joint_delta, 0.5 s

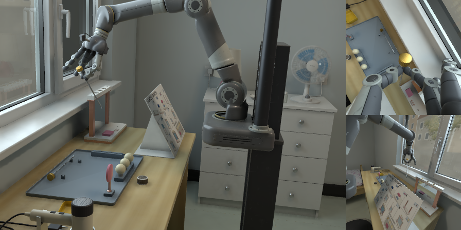R joints 8 20 2 84 0 73 -2, 694 20 363, 27 30 -92, 84 -53 8, 0, tips 0 -13 175, 30 106 172, 0 9 178, -30 95 177. Torso joints 692. Base. Camera 86 1724 653, 12 -96 -25, -99 -14 5

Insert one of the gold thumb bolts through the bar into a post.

R636490496472684519399500t500513494i500502499m500481490r500500500 B500500500
